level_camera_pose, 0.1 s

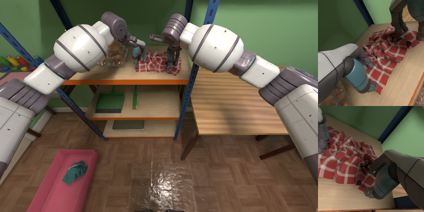R 81 390 628, 0 100 0, 33 0 94, 49, tips 21 23 154, 30 92 155, 6 92 155. L -117 392 667, 0 100 0, -49 0 -87, 48, tips 21 -24 153, 30 -92 155, 6 -93 155. Base. Head 0 52. Camera 1384, 0 78 62, 100 0 0
R520597407500600500533500594049t500500500i500500500m500500500 L471598417500600500451500413048t500500500i500500500m500500500 B500500500 E500500

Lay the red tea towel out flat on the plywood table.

R523598408500600501533499594049 L471599416i501499500
